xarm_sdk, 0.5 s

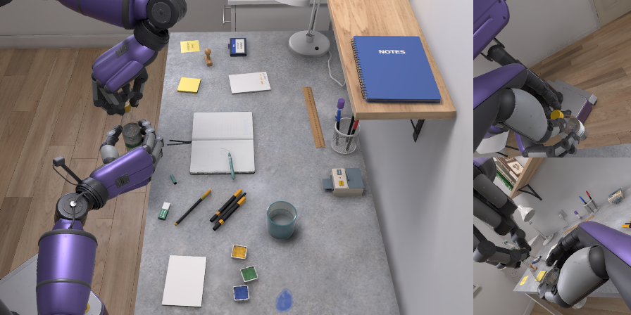R 656 -88 908, 61 78 -16, 79 -61 4, 48, tips 27 43 217, 37 118 219, 7 117 219, -22 116 212, -48 116 191. L 662 -82 1007, -1 0 -100, 89 -46 -1, 19, tips 35 -59 217, 41 -108 220, 10 -100 216, -18 -75 98, -39 -73 89. Camera 137 -1058 1995, 46 46 -76, 70 -71 -1
right.set_servo_cartesian([655.6, -88.4, 907.6, 167.0, -80.7, 64.9])
right.set_gripper_position(245)
right.move_thumb(27.3, 42.9, 217.3)
right.move_index(36.6, 117.9, 219.2)
right.move_middle(6.9, 117.2, 219.0)
right.move_ring(-22.1, 115.8, 212.1)
right.move_little(-48.5, 115.9, 191.3)
left.set_servo_cartesian([661.7, -81.5, 1006.7, -179.7, 0.0, 62.8])
left.set_gripper_position(97)
left.move_thumb(34.9, -58.7, 217.0)
left.move_index(41.4, -107.9, 219.6)
left.move_middle(10.2, -100.3, 216.5)
left.move_ring(-17.9, -74.8, 98.0)
left.move_little(-38.9, -73.4, 88.9)

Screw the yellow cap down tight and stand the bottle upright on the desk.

right.set_servo_cartesian([654.8, -88.3, 908.3, 168.3, -81.0, 64.5])
right.set_gripper_position(171)
right.move_thumb(29.8, 76.6, 208.0)
right.move_index(36.2, 99.7, 214.3)
right.move_middle(7.2, 107.1, 216.1)
right.move_ring(-21.1, 113.5, 211.7)
right.move_little(-48.4, 115.8, 191.3)
left.set_servo_cartesian([661.0, -79.0, 1042.6, -179.6, 0.5, 63.2])
left.set_gripper_position(242)
left.move_thumb(29.3, -39.7, 217.3)
left.move_index(41.2, -123.0, 219.6)
left.move_middle(11.2, -123.5, 218.7)
left.move_ring(-18.0, -71.8, 105.2)
left.move_little(-39.5, -73.3, 94.4)
